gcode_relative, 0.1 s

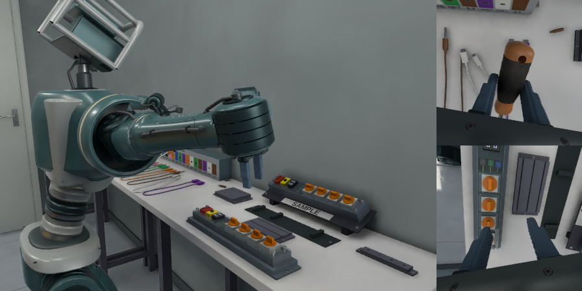R 363 -282 1037, 16 5 -99, 93 33 17, 50. L 459 332 1017, 37 -7 -93, -18 -98 0, 32. Base. Camera -197 -939 1288, 56 81 -18, 82 -57 -1

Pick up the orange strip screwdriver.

T1 G91 G1 X5.8 Y11.1 Z6.7 A0.6 B-1.5 C3.7 S50.0
T2 G91 G1 X-0.3 Y-13.7 Z3.1 A-0.3 B-0.9 C-3.9 S0.0
